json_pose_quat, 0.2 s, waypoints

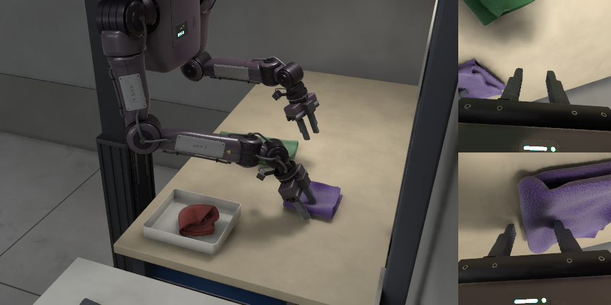R 540 -53 824, 49 16 -85, -2 98 17, 60. L 469 214 923, 39 2 -92, 41 89 19, 36. Base. Camera 796 -1301 1737, -33 80 -50, 93 38 0
{"right": {"position": [0.540, -0.053, 0.824], "rotation": [0.256, 0.014, 0.963, 0.086], "gripper": 0.060}, "left": {"position": [0.469, 0.214, 0.923], "rotation": [0.193, 0.224, 0.954, 0.055], "gripper": 0.036}, "base": [0.000, 0.000, 0.000]}

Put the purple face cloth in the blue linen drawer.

{"right": {"position": [0.540, -0.053, 0.823], "rotation": [0.257, 0.017, 0.963, 0.084], "gripper": 0.022}}
